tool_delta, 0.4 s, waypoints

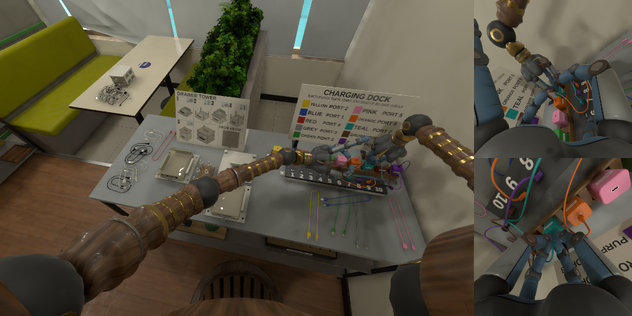R 691 779 546, 6 99 12, 16 -13 98, 1, tips 0 -10 179, 13 1 180, 0 11 179, -12 -1 180. L 499 675 466, 99 0 -10, -10 0 -99, 39, tips 0 30 163, 146 0 157, 0 -29 163, -146 0 158. Base. Head 0 54. Camera 884, 0 81 58, 100 0 0

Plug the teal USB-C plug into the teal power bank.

R503502507506492499499t500511494i481500489m500483490r519500489 L500500500500500500501t500500500i501500499m500500500r500500500 B500500500 E500500
